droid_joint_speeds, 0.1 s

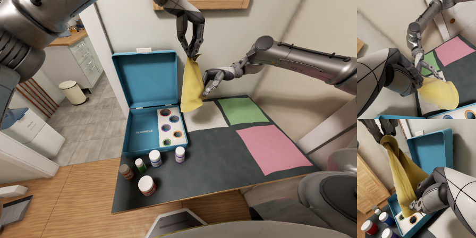R joints 62 84 -51 111 146 -51 10, 536 -207 258, -48 66 -58, 81 59 0, 0, tips 17 42 135, 26 54 135, 7 57 138, -11 51 131. L joints 102 33 -52 94 105 -72 5, 556 -143 408, 1 -5 -100, -10 99 -5, 0, tips 19 -50 132, 25 -58 135, 6 -58 135, -11 -54 131. Torso joints 692. Base. Head -12 46. Camera 135 -19 542, 68 -14 -72, -20 -98 0

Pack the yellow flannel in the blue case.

[-0.02, 0.08, -0.01, 0.06, -0.04, 0.08, 0.02, 1.00, 0.000, 0.000, 0.000, 0.000, 0.000, 0.000, 0.000, 0.000, 0.000, 0.000, 0.000, 0.000, 0.00, 0.00, 0.00, 0.00, 0.00, 0.00, 0.00, 1.00, 0.000, 0.000, 0.000, 0.000, 0.000, 0.000, 0.000, 0.000, 0.000, 0.000, 0.000, 0.000, 0.000, 0.000, 0.000, 0.00, 0.00, 0.00]
